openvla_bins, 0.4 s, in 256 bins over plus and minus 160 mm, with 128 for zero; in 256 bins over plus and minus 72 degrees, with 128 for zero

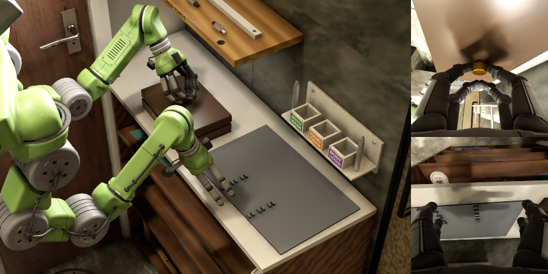R 8 107 1792, 33 54 78, -52 -58 62, 126, tips 18 -83 141, 18 83 141, -18 82 142, -18 -82 142. L -50 -119 1989, 47 84 28, 61 -54 58, 19, tips 19 17 146, 18 -18 146, -18 -5 145, -18 4 145. Base. Camera 2152, -1 -74 -68

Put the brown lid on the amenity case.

128 128 128 128 128 128 255 128 128 128 128 128 128 128 128 128 128 128 128 128 133 133 128 128 128 8 128 128 128 128 128 128 128 128 128 128 128 128 128 128 128
